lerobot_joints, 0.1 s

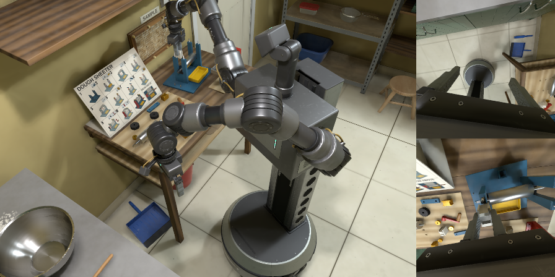R joints 15 132 -86 81 -28 47 -48, 43 -817 218, 0 0 -100, -87 -49 0, 24. L joints 142 -9 -136 83 -38 57 -172, 528 6 329, 0 0 -100, 0 -100 0, 110. Torso joints 689. Base. Camera 741 631 1213, -34 -59 -73, -83 55 -5
{"right_j1.pos": 15.2, "right_j2.pos": 131.6, "right_j3.pos": -85.6, "right_j4.pos": 81.5, "right_j5.pos": -28.2, "right_j6.pos": 47.2, "right_j7.pos": -47.8, "right_grip.pos": 22, "left_j1.pos": 142.2, "left_j2.pos": -8.8, "left_j3.pos": -135.9, "left_j4.pos": 83.4, "left_j5.pos": -38.1, "left_j6.pos": 56.7, "left_j7.pos": -172.3, "left_grip.pos": 100, "t1.pos": 689.1, "forward.pos": 0.0, "left.pos": 0.0, "turn_left.pos": 0.0}

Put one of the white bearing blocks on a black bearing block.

{"right_j1.pos": 16.0, "right_j2.pos": 130.3, "right_j3.pos": -86.2, "right_j4.pos": 81.8, "right_j5.pos": -27.9, "right_j6.pos": 45.6, "right_j7.pos": -47.6, "right_grip.pos": 1, "left_j1.pos": 142.2, "left_j2.pos": -8.9, "left_j3.pos": -135.9, "left_j4.pos": 83.4, "left_j5.pos": -38.1, "left_j6.pos": 56.8, "left_j7.pos": -172.3, "left_grip.pos": 100, "t1.pos": 689.1, "forward.pos": 0.0, "left.pos": 0.0, "turn_left.pos": 0.0}
